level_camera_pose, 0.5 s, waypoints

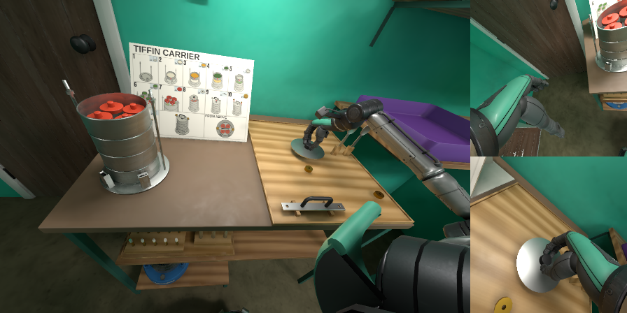R 339 344 511, 0 100 0, -9 0 100, 21, tips 15 30 125, 24 66 126, 6 66 126, -10 40 63, -21 40 57. L -399 148 60, 0 100 0, 56 0 -83, 96, tips 15 12 123, 21 -106 124, 4 -106 125, -13 -107 122, -28 -104 102. Base. Head -35 29. Camera 395, 10 65 75, 99 -14 0
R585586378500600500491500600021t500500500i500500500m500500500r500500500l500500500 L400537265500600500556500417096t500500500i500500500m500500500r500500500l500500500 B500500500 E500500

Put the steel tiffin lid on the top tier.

R565568372500600500491500600006t501514496i499493498m500492497r500501496l500501496 E501500
